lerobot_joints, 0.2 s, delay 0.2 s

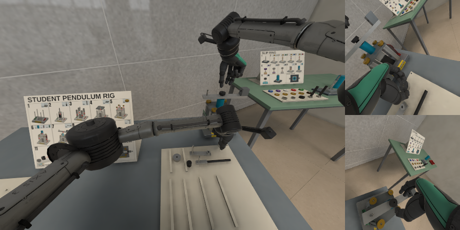R joints 129 9 -114 42 85 -86 75, 730 -169 1025, 0 0 -100, 70 -72 0, 38, tips 15 20 124, 24 73 126, 6 73 125, -9 40 66, -22 39 59. L joints 94 3 -85 82 47 -74 62, 556 -159 823, 0 0 -100, -94 35 0, 25, tips 15 -26 124, 24 -65 125, 6 -67 126, -10 -40 60, -21 -40 54. Torso joints 153. Base. Head 6 21. Camera 203 10 1209, 81 10 -57, 10 -99 -3
{"right_j1.pos": 129.1, "right_j2.pos": 8.9, "right_j3.pos": -114.4, "right_j4.pos": 41.9, "right_j5.pos": 85.2, "right_j6.pos": -85.7, "right_j7.pos": 74.6, "right_grip.pos": 40, "right_thumb_x.pos": 14.9, "right_thumb_y.pos": 20.3, "right_thumb_z.pos": 124.1, "right_index_x.pos": 23.7, "right_index_y.pos": 73.3, "right_index_z.pos": 125.5, "right_middle_x.pos": 6.2, "right_middle_y.pos": 73.3, "right_middle_z.pos": 125.2, "right_ring_x.pos": -9.5, "right_ring_y.pos": 40.4, "right_ring_z.pos": 65.6, "right_little_x.pos": -21.6, "right_little_y.pos": 39.2, "right_little_z.pos": 59.3, "left_j1.pos": 93.5, "left_j2.pos": 3.0, "left_j3.pos": -85.1, "left_j4.pos": 82.1, "left_j5.pos": 46.8, "left_j6.pos": -73.7, "left_j7.pos": 62.2, "left_grip.pos": 26, "left_thumb_x.pos": 14.9, "left_thumb_y.pos": -25.8, "left_thumb_z.pos": 124.4, "left_index_x.pos": 23.8, "left_index_y.pos": -65.3, "left_index_z.pos": 125.2, "left_middle_x.pos": 6.2, "left_middle_y.pos": -66.6, "left_middle_z.pos": 125.6, "left_ring_x.pos": -9.7, "left_ring_y.pos": -40.1, "left_ring_z.pos": 60.3, "left_little_x.pos": -20.7, "left_little_y.pos": -39.8, "left_little_z.pos": 54.3, "t1.pos": 153.2, "forward.pos": 0.0, "left.pos": 0.0, "turn_left.pos": 0.0, "pan.pos": 6.1, "tilt.pos": 20.7}

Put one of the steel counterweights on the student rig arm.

{"right_j1.pos": 129.1, "right_j2.pos": 9.0, "right_j3.pos": -114.4, "right_j4.pos": 41.9, "right_j5.pos": 85.2, "right_j6.pos": -85.7, "right_j7.pos": 74.6, "right_grip.pos": 39, "right_thumb_x.pos": 15.5, "right_thumb_y.pos": 20.5, "right_thumb_z.pos": 124.1, "right_index_x.pos": 23.2, "right_index_y.pos": 74.0, "right_index_z.pos": 125.6, "right_middle_x.pos": 6.2, "right_middle_y.pos": 73.2, "right_middle_z.pos": 125.3, "right_ring_x.pos": -9.5, "right_ring_y.pos": 40.5, "right_ring_z.pos": 65.7, "right_little_x.pos": -21.4, "right_little_y.pos": 39.5, "right_little_z.pos": 59.0, "left_j1.pos": 93.9, "left_j2.pos": 3.0, "left_j3.pos": -84.6, "left_j4.pos": 82.1, "left_j5.pos": 47.3, "left_j6.pos": -74.2, "left_j7.pos": 61.8, "left_grip.pos": 10, "left_thumb_x.pos": 16.9, "left_thumb_y.pos": -45.8, "left_thumb_z.pos": 118.4, "left_index_x.pos": 22.8, "left_index_y.pos": -56.4, "left_index_z.pos": 123.2, "left_middle_x.pos": 6.1, "left_middle_y.pos": -56.7, "left_middle_z.pos": 121.6, "left_ring_x.pos": -9.7, "left_ring_y.pos": -41.1, "left_ring_z.pos": 57.3, "left_little_x.pos": -21.0, "left_little_y.pos": -40.8, "left_little_z.pos": 51.6, "t1.pos": 153.3, "forward.pos": 0.0, "left.pos": 0.0, "turn_left.pos": 0.0, "pan.pos": 6.1, "tilt.pos": 20.7}
